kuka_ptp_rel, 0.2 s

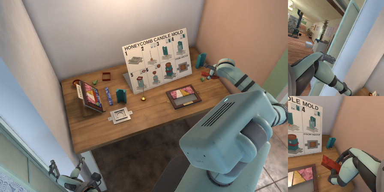R joints -35 49 40 116 63 -90 105, 228 -629 180, 32 11 -94, 12 -99 -7, 10, tips 14 23 91, 15 54 92, 5 38 53. L joints 3 22 -14 143 14 -72 121, 431 170 329, 71 -65 -28, -70 -71 -12, 81, tips 13 10 103, 18 -89 104, 3 -89 105. Torso joints 388. Base. Camera 47 262 1077, 35 -51 -79, -82 -57 0

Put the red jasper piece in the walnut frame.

R: PTP_REL {A1 -0.23, A2 0.86, A3 -0.80, A4 1.01, A5 3.26, A6 5.02, A7 -10.51}
R: GRIP(0.0)
